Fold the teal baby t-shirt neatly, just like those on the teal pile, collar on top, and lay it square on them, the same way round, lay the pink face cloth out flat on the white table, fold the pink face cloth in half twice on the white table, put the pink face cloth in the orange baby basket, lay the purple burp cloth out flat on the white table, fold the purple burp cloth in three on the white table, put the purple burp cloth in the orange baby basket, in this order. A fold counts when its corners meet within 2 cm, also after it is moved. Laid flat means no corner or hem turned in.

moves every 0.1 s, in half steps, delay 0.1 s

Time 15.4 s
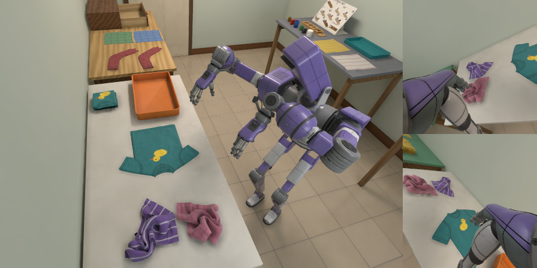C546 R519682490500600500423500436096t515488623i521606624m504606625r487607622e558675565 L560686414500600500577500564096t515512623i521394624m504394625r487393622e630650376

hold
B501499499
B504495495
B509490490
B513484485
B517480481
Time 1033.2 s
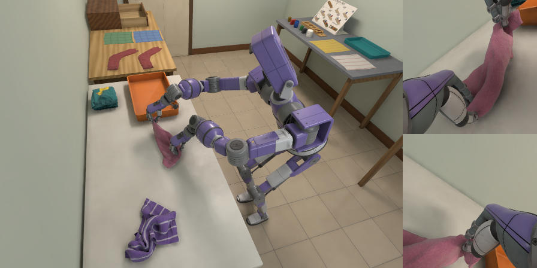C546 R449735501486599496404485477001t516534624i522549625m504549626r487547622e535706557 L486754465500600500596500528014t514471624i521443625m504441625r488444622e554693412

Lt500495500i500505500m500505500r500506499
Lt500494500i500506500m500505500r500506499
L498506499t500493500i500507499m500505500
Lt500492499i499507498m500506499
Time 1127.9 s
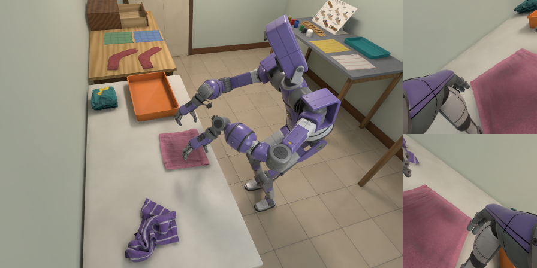C546 R495734499496600499404496472076t510487622i521579625m504579626r487580622e554714569 L511734444496600499596504529096t515512623i521394624m504394625r487393622e596691405

Rt504502501i500519500m500517500r500516500
Rt503494499i500516498m500517499r500514500
Rt501493499
Rr500507500
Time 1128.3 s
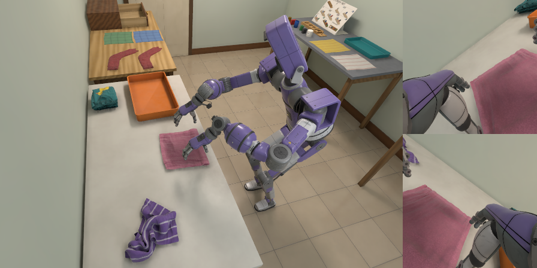C546 R495734499496600499404496472096t515490623i521603625m504602626r487601622e554714569 L511734444496600499596504529096t515512623i521394624m504394625r487393622e596691405

Rr500505499
hold
hold
hold
hold
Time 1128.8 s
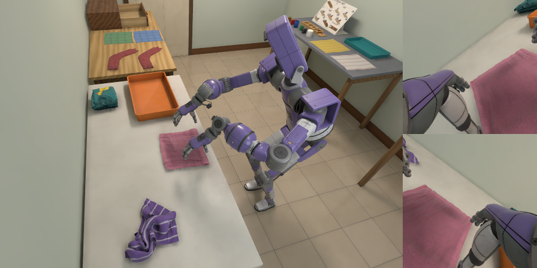C546 R495734499496600499404496472096t515488623i521606624m504606625r487607621e554714569 L511734444496600499596504529096t515512623i521394624m504394625r487393622e596691405

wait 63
R495504497 L493504500
R489508491501500498500 L484508502499502497500
R484514485501502498500 L476514504
R479518481499504497500 L471518505499504497500
R475524479501504496500 L467524507502504497500
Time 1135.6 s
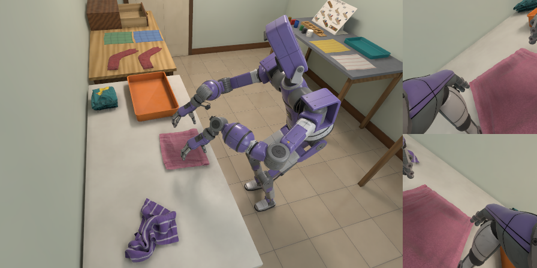C546 R493735497497600500404497472096t515488623i521606624m504606625r487607621e553714566 L508735444497600499596503528096t515512623i521394624m504394625r487393622e594691407

R474530478 L465528506502504497500
R477534480501502498500 L470532506
R482536484 L476536508498502499500
R488536485500502500500 L483536508
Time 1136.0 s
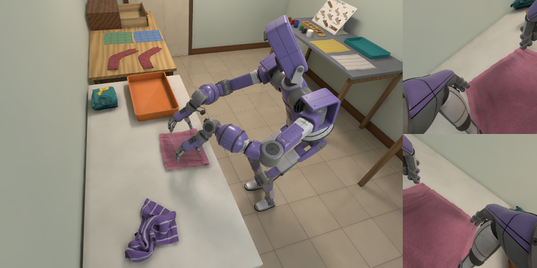C546 R488741493500600500403500474096t515488623i521606624m504606625r487607621e552714560 L501741446500600500597500525096t515512623i521394624m504394625r487393622e590694412

R492538490e503506492 L487538506500500500500
R495538492 L492538505
R498534496 L494534501
R501528496 L496528502
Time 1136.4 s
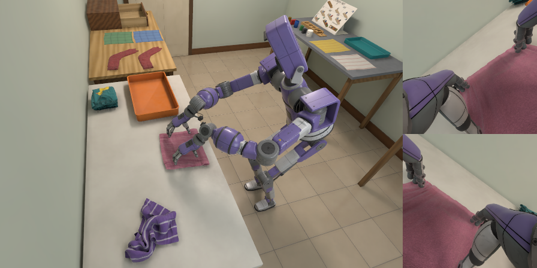C546 R486749491500600500403500475096t515488623i521606624m504606625r487607621e553715558 L498749447500600500597500525096t515512623i521394624m504394625r487393622e588697416

R499518497 L499520502e498502503
R500510500
hold
R500500500 L500500500
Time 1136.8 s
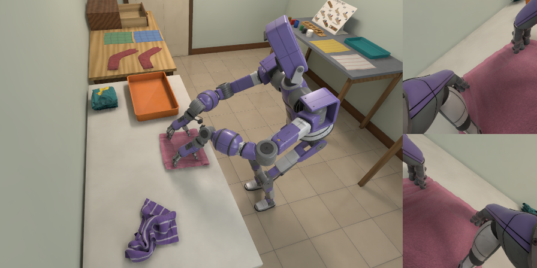C546 R486753490500600500403500475096t515488623i521606624m504606625r487607621e554717557 L498753447500600500597500525096t515512623i521394624m504394625r487393622e588698417

hold
hold
hold
hold
R501498498
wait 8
R500502500 L500502500
L500504500
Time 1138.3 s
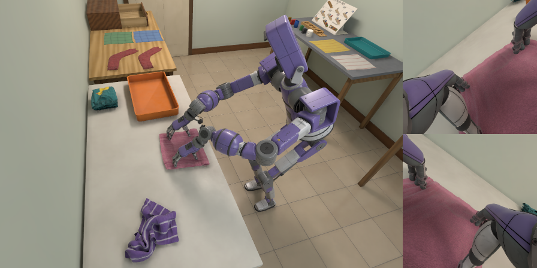C546 R487753490500600500403500475096t515488623i521606624m504606625r487607621e554717557 L498753447500600500597500525096t515512623i521394624m504394625r487393622e588698417

hold
L500504500
hold
hold
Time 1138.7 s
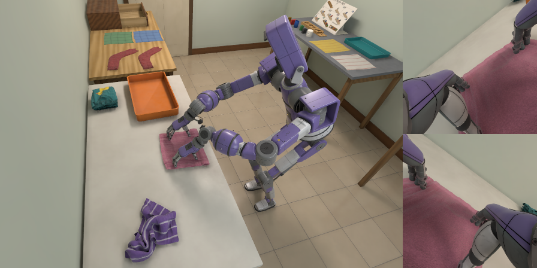C546 R487753490500600500403500475096t515488623i521606624m504606625r487607621e554717557 L498754447500600500597500525096t515512623i521394624m504394625r487393622e588699417

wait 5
Lm501500501
hold
R500502500
R503502502 L504500501
R508502503 L509500504
R514500504 L516502505m500501500
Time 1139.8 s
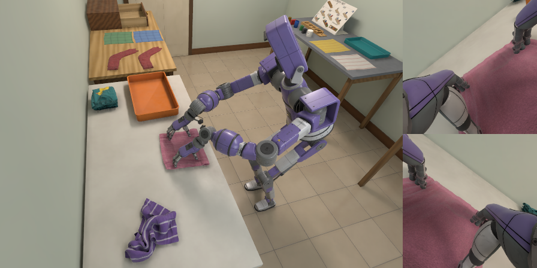C546 R487753490500600500403500475096t515488623i521606624m504606625r487607621e554717557 L498754447499600499597501525096t515512623i521394624m504392626r487393622e588699416

R519500508 L520502506
R521502509 L524502506
R522502507 L526502507m500502500
R524500506 L525502509m500503500
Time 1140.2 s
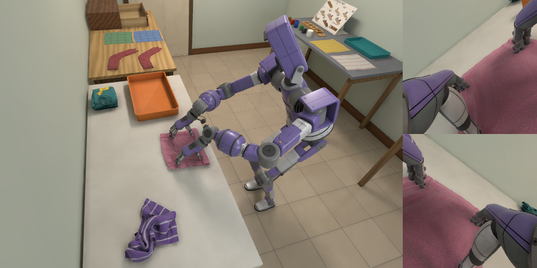C546 R491753491499600500403499475096t515488623i521606624m504606625r487607621e555719560 L502754449499600499597501525096t515512623i521394624m504392625r487393622e590699414

R526502507 L526502507
R523502508 L526502507
R523502508 L526502507
R525502509 L526502507501500498500
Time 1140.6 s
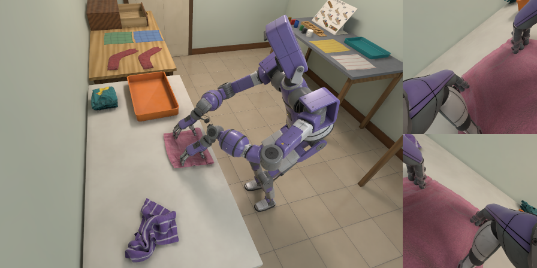C546 R496754493499600500403499475096t515488623i521606624m504606625r487607621e557721563 L508754450499600499597501525096t515512623i521394624m504393625r487393622e592700412

R524500506t500499500 L526502507
R524502506m500500501 L525502509
R524502506 L526502507
R523502508 L526502507m499503500
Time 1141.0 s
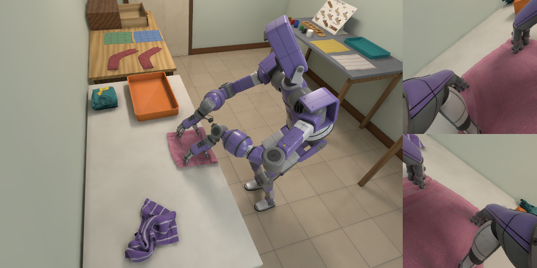C546 R501754495499600500403499475096t515488623i521606624m504607625r487607621e559723566 L513754452499600500597501525096t515512623i521394624m504393625r487393622e595701409

R525502509 L526504507
R525502509 L525502509
R523502505499500497500m500498500 L525502509m500502501
R520502506 L523502508
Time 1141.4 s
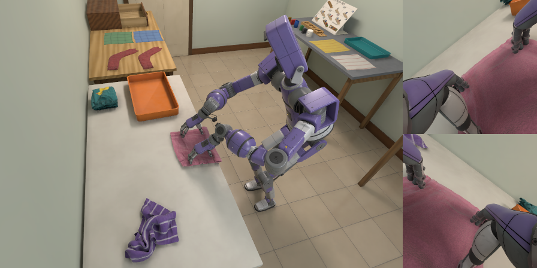C546 R506754496499600500403499475096t515488623i521606624m504608625r487607621e561724569 L518754454499600500597501525096t515512623i521394624m503394625r487393622e597702407

R517502506 L518502505
R514502504m500498500 L514504504m501502501
R509502501 L508504503t500501500
Rm500497500 L504502501m501503501
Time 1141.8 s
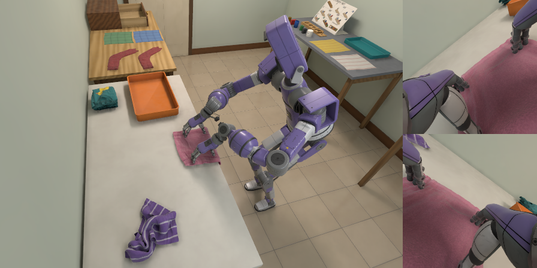C546 R510754497500600500403500475096t515488623i521606624m504607625r487607621e562725571 L522754455499600500597501525096t515512623i521394624m504393625r487393622e599703406

hold
hold
Rm500498501 Lm500504501
hold
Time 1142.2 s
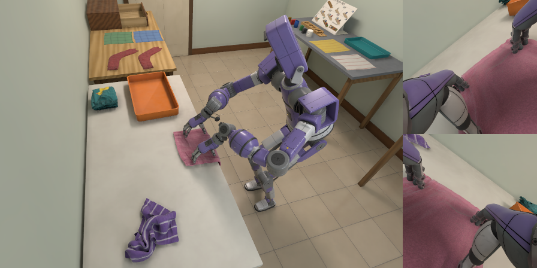C546 R510754497500600500403500475096t515487623i521606624m504606625r487607621e562725571 L522754455499600500597501525096t515513623i521394624m504393625r487393622e599703406

hold
hold
Lt500499500
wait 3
Rm500499501 Lm500504500
hold
hold
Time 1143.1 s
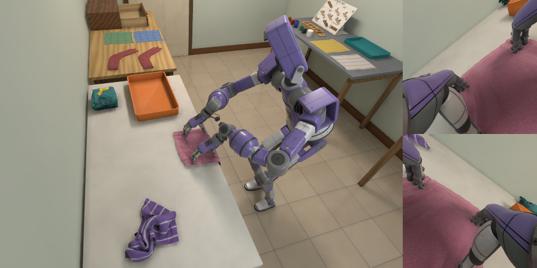C546 R510754497500600500403500475096t515487623i521606624m504606625r487607621e562725571 L522754455499600500597501525096t515512623i521394624m504394625r487393622e599703406

hold
hold
Rm500499500
Lm500502501
hold
hold
Lm499501501
hold
hold
L498504499
Rm500499500 Lm500501500
hold
hold
Lm500500501
Lm500499500
hold
hold
hold
hold
hold
Lm500499500
hold
hold
hold
Lm500498500
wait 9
Lm500498501
hold
hold
Rm500499501
Lm500499500
hold
Lm500499499
hold
hold
hold
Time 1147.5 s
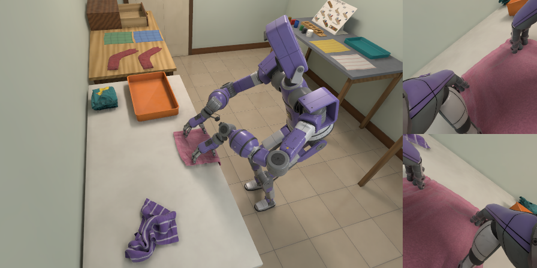C546 R510754497500600500403500475096t515487623i521606624m504606626r487607621e562725571 L522754455500600500597501525096t515512623i521394624m504393625r487393622e599703406

hold
hold
Lm501500500
hold
hold
Rm500500499 Lm500500501
hold
hold
hold
hold
Rm500499501
Lm500501500
hold
hold
hold
hold
hold
hold
hold
hold
hold
hold
hold
hold
hold
Lm499501501
hold
hold
hold
hold
Lm500501500
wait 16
Lm500501500
hold
hold
hold
hold
hold
Lm500502501
hold
hold
hold
hold
hold
hold
hold
Lm501502501
Rm499499501
hold
hold
R499502502
Rm500499500
Lm500501500
hold
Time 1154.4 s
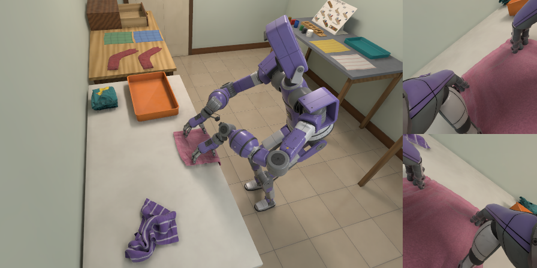C546 R510754497500600500403500475096t515487623i521606624m504606626r487607621e562725571 L522754455499600500597501525096t515512623i521394624m504394625r487393622e599703406

hold
hold
Lm499501500
hold
hold
hold
Lm500502501
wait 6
Rm500499500
hold
hold
R504500501500500500500m499499500 L504502501
R509498501501500503500 L506500502
R511498502 L508500503500500500500
R509500501499500502500 L508500503
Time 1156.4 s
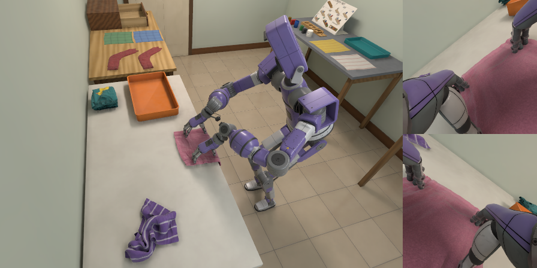C546 R511754497499600500403499475096t515487623i521606624m504606625r487607621e563726572 L523754455499600500597501525096t515512623i521394624m504393625r487393622e599703406

R504500501 L506502502
R502500501m501500500
hold
hold
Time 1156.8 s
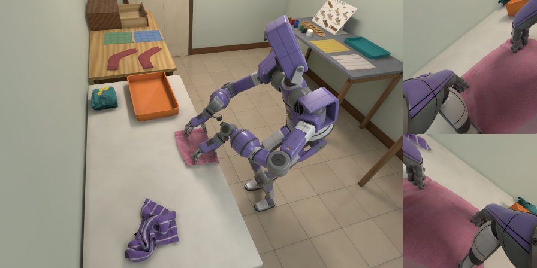C546 R512754498498600499403498475096t515487623i521606624m504606625r487607621e563726572 L524754455499600500597501525096t515512623i521394624m504394626r487393622e600703406

hold
hold
hold
Lm500501500
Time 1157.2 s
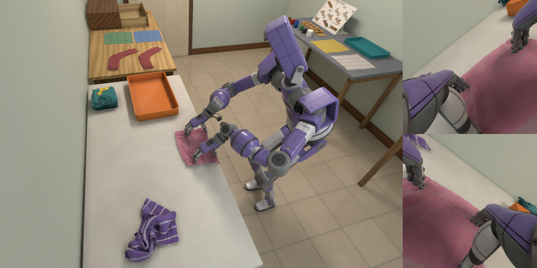C546 R512754498498600499403498475096t515487623i521606624m504606625r487607621e563726572 L524754455499600500597501525096t515512623i521394624m504394626r487393622e600703406

hold
hold
hold
hold
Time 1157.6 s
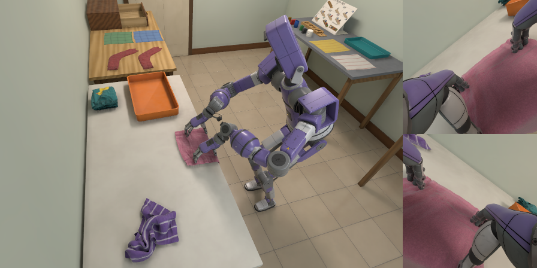C546 R512754498498600499403498475096t515487623i521606624m504606625r487607621e563726572 L524754455499600500597501525096t515512623i521394624m504394625r487393622e600703406

hold
R503500499 L504502501
R508502503 L508502503
R511504502501500498500 L512502503
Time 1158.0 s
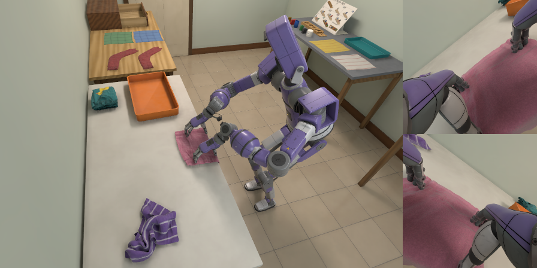C546 R512754498498600499403498475096t515487623i521606624m504606625r487607621e563726572 L524754455499600500597501525096t515512623i521394624m504393625r487393622e600703405

R512502503 L512502503
R512502503501500498500 L512504503501500498500
R511502505501500498500 L512504503
R508502503
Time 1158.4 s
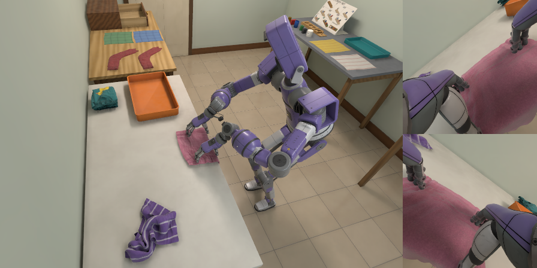C546 R514754498499600500403499475096t515487623i521606624m504607625r487607621e564727573 L527754456499600500597501525096t515512623i521394624m504392625r487393622e601704405

Rm499500500 L504502501m500504501
hold
Rm499499501 Lm500505501
R500502500
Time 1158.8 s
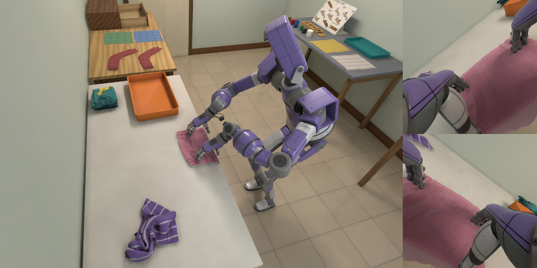C546 R515754499499600500403499475096t515487623i521606624m504607625r487607621e564727574 L528754457499600500597501525096t515512623i521394624m504392625r487393622e602704405

hold
hold
hold
Lm501504501
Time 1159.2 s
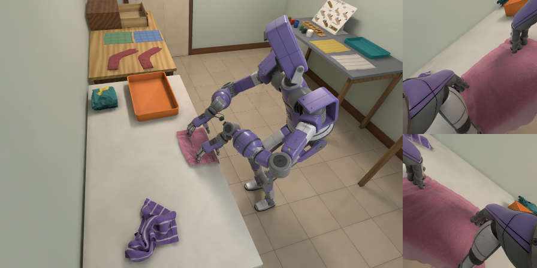C546 R515754499499600500403499475096t515487623i521606624m504607626r487607621e564727574 L528754457499600500597501525096t515512623i521394624m504393625r487393622e602704405

Rm500498500
hold
Lm500504501
hold
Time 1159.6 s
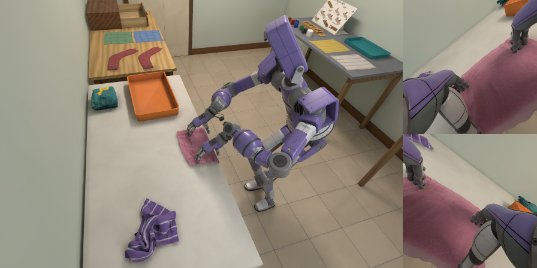C546 R515754499499600500403499475096t515487623i521606624m504607625r487607621e564727574 L528754456499600500597501525096t515512623i521394624m504393625r487393622e602704405

hold
hold
hold
hold
